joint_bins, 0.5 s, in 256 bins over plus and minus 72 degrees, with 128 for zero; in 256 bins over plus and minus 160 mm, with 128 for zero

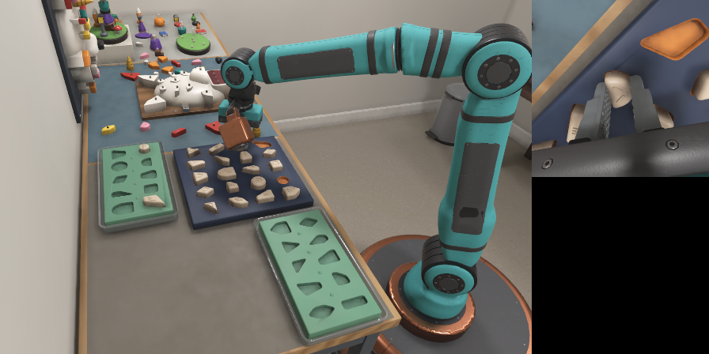R joints 37 6 102 0 72 -98, 575 -391 36, 0 0 -100, -87 49 0, 21. Base. Camera 824 493 673, -27 -72 -64, -95 31 6

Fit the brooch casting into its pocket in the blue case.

128 127 126 128 130 128 84 128 128 128
